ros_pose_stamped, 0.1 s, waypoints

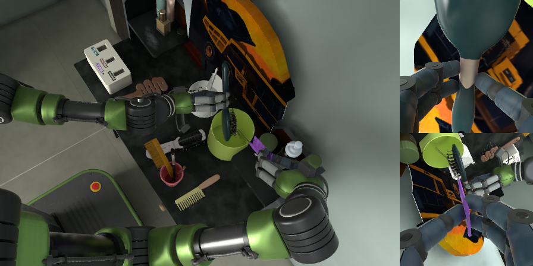R 535 -289 375, 16 72 -67, -86 44 27, 0, tips 0 -8 145, 12 6 147, -12 6 146. L 599 -73 244, 90 -43 0, 30 64 -71, 14, tips 0 17 144, 12 -13 146, -12 -15 146. Base. Camera 251 -350 1030, 28 27 -92, 82 -57 8
right_pose: {position: {x: 0.5352, y: -0.2889, z: 0.3753}, orientation: {x: -0.431, y: 0.806, z: 0.308, w: 0.264}}
right_gripper: {position: 0.0000}
right_thumb: {thumb_x: 0.0000, thumb_y: -0.0077, thumb_z: 0.1448}
right_index: {index_x: 0.0115, index_y: 0.0063, index_z: 0.1466}
right_middle: {middle_x: -0.0115, middle_y: 0.0057, middle_z: 0.1463}
left_pose: {position: {x: 0.5994, y: -0.0726, z: 0.2443}, orientation: {x: -0.121, y: 0.697, z: -0.407, w: 0.578}}
left_gripper: {position: 0.0139}
left_thumb: {thumb_x: 0.0000, thumb_y: 0.0170, thumb_z: 0.1444}
left_index: {index_x: 0.0115, index_y: -0.0133, index_z: 0.1462}
left_middle: {middle_x: -0.0115, middle_y: -0.0148, middle_z: 0.1464}
base: {forward: 0.0000, left: 0.0000, turn_left: 0.000}

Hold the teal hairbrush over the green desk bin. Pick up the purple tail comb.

right_pose: {position: {x: 0.5423, y: -0.2568, z: 0.3435}, orientation: {x: -0.429, y: 0.807, z: 0.309, w: 0.264}}
right_thumb: {thumb_x: 0.0000, thumb_y: 0.0126, thumb_z: 0.1345}
right_index: {index_x: 0.0115, index_y: -0.0125, index_z: 0.1367}
right_middle: {middle_x: -0.0115, middle_y: -0.0115, middle_z: 0.1378}
left_pose: {position: {x: 0.5996, y: -0.0736, z: 0.2443}, orientation: {x: -0.123, y: 0.696, z: -0.409, w: 0.577}}
left_gripper: {position: 0.0001}
left_thumb: {thumb_x: 0.0000, thumb_y: -0.0033, thumb_z: 0.1360}
left_index: {index_x: 0.0115, index_y: 0.0045, index_z: 0.1383}
left_middle: {middle_x: -0.0115, middle_y: 0.0039, middle_z: 0.1385}
base: {forward: 0.0007, left: -0.0006, turn_left: 0.001}
